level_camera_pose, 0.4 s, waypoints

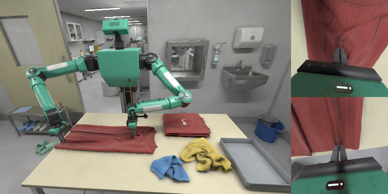R -622 653 737, 0 100 1, -7 1 -100, 6. L -107 647 769, 0 100 0, -7 0 -100, 3. Base. Camera 679, -2 42 91, 100 4 0
R345663434500600501493501400006 L473662442500600500493500400003 B500500500

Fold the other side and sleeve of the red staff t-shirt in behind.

R345663435500600501493501400009 L473662443501600500493500400018
